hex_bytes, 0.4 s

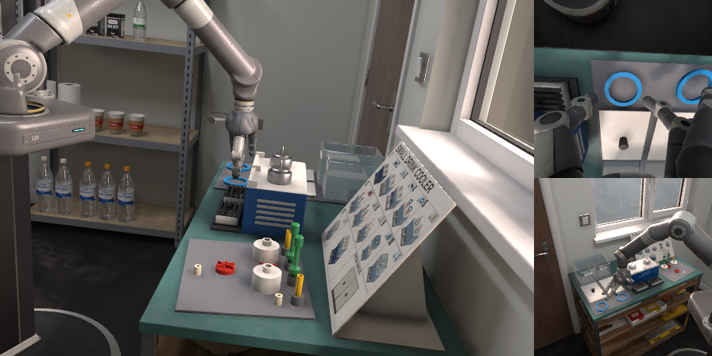R -39 444 1473, 1 100 2, 6 -2 100, 76, tips 0 -55 176, 30 124 157, 0 44 178, -30 122 160. Base. Camera 507, 3 31 95, 99 -11 0

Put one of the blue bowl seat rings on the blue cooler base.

80F84A8268018218009048008217FC8007FF7F48007FD8018007F8805800800800
